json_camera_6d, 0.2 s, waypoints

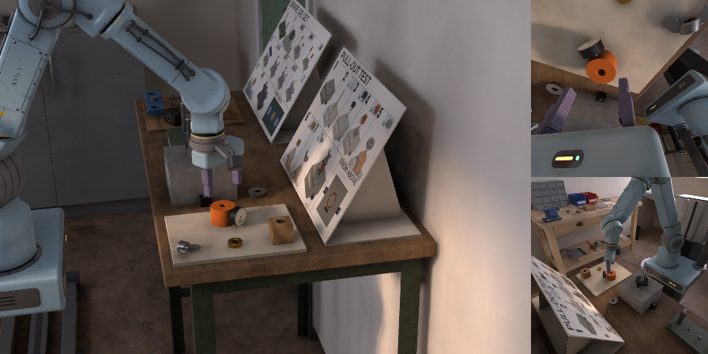R -106 23 1712, 3 92 40, -67 31 -67, 68. Camera 801, -2 -91 -40
{"arm": {"position": [-0.106, 0.023, 1.712], "rotation": [0.739, 0.251, -0.625, -0.674, 0.310, -0.671], "gripper": 0.068}}

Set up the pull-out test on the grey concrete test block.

{"arm": {"position": [-0.106, 0.029, 1.715], "rotation": [0.739, 0.249, -0.626, -0.673, 0.310, -0.671], "gripper": 0.068}}
